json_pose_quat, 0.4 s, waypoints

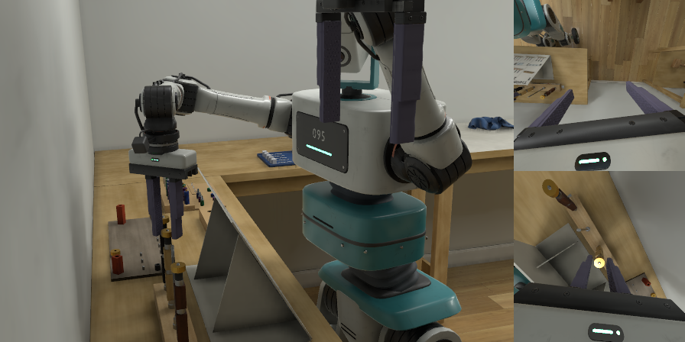R 464 -60 207, 0 0 -100, 63 -77 0, 35. L 383 485 508, 0 0 -100, 0 100 0, 128. Base. Camera 770 1033 635, -41 -87 -27, -90 43 -2
{"right": {"position": [0.464, -0.060, 0.207], "rotation": [0.000, -0.942, -0.336, -0.001], "gripper": 0.035}, "left": {"position": [0.383, 0.485, 0.508], "rotation": [0.001, 0.001, 1.000, 0.001], "gripper": 0.128}, "base": [0.000, 0.000, 0.000]}

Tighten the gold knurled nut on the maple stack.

{"right": {"position": [0.463, -0.060, 0.206], "rotation": [0.000, -0.902, -0.432, -0.001], "gripper": 0.000}}
